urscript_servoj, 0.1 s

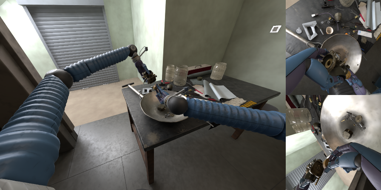R joints 89 24 -87 121 -163 60 58, 695 203 230, 62 73 29, 38 4 -92, 28, tips 15 21 144, 24 64 142, 7 64 142, -9 35 59. L joints 108 53 -89 82 126 -88 76, 764 285 278, -51 -77 -38, -48 -12 87, 76, tips 12 -11 142, 22 -102 142, 8 -101 141, -11 -96 138. Torso joints 238. Camera 147 41 539, 75 38 -54, 42 -91 -6
servoj([1.5550, 0.4216, -1.5117, 2.1059, -2.8483, 1.0388, 1.0096]) # right
rq_move(194) # right
set_thumb([0.015, 0.021, 0.144]) # right
set_index([0.024, 0.064, 0.142]) # right
set_middle([0.007, 0.064, 0.142]) # right
set_ring([-0.009, 0.035, 0.059]) # right
servoj([1.8805, 0.9312, -1.5469, 1.4360, 2.2050, -1.5403, 1.3182]) # left
rq_move(88) # left
set_thumb([0.012, -0.011, 0.142]) # left
set_index([0.022, -0.102, 0.142]) # left
set_middle([0.008, -0.101, 0.141]) # left
set_ring([-0.011, -0.096, 0.138]) # left
set_torso([0.238])

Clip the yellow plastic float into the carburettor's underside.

servoj([1.3629, 0.3881, -1.3237, 2.1037, -2.8661, 1.0628, 0.7982]) # right
rq_move(227) # right
set_thumb([0.016, 0.027, 0.144]) # right
set_index([0.024, 0.061, 0.142]) # right
set_middle([0.006, 0.061, 0.142]) # right
set_ring([-0.009, 0.036, 0.058]) # right
servoj([1.8803, 0.9310, -1.5471, 1.4349, 2.2042, -1.5406, 1.3170]) # left
rq_move(121) # left
set_thumb([0.017, -0.045, 0.137]) # left
set_index([0.021, -0.066, 0.141]) # left
set_middle([0.006, -0.083, 0.140]) # left
set_ring([-0.011, -0.097, 0.137]) # left
